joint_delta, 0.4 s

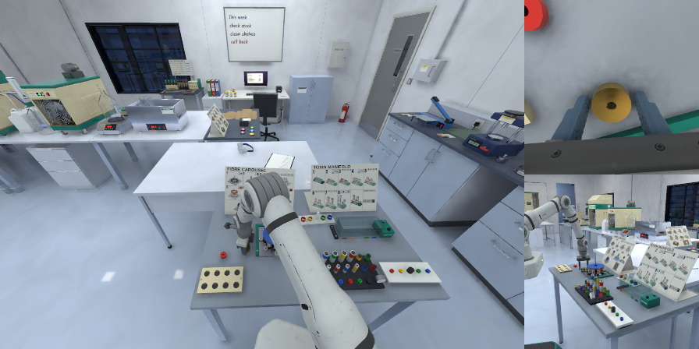R joints -45 59 94 0 26 -48, 459 393 15, 0 0 -100, 100 6 0, 54. Torso joints 592. Base. Camera 7 174 858, 77 22 -60, 28 -96 0

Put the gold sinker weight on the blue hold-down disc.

R499500501500499500482 B500500500
